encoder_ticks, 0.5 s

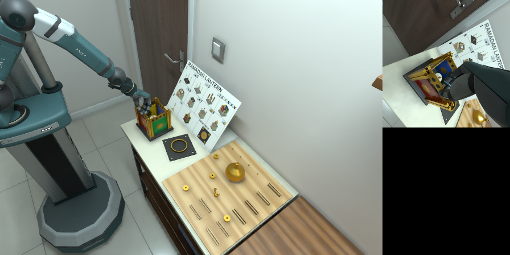R joints -78 31 114 5 -31, 173 510 152, 30 -12 -95, -22 96 -19, 0, tips 15 39 125, 24 54 125, 6 52 125. Torso joints 738. Base. Camera 996 275 943, -58 36 -73, 50 86 3
1160,2397,3350,2109,1691,0,15,39,125,24,54,125,6,52,125,738,0,0,2048

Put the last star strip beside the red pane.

1161,2420,3352,2085,1690,0,15,50,121,23,49,123,6,46,122,738,0,0,2048
